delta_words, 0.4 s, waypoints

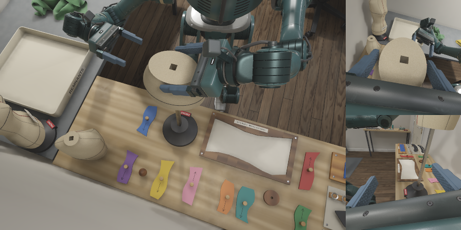R -176 619 454, 90 18 -40, -35 -28 -89, 110. L -25 449 277, -84 46 30, 33 -1 94, 94. Base. Camera 940, -6 94 34, 100 6 0

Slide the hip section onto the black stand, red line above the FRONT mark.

R right 0 L right 1 down 154 near 2 ccw 1 close 14 B500500500
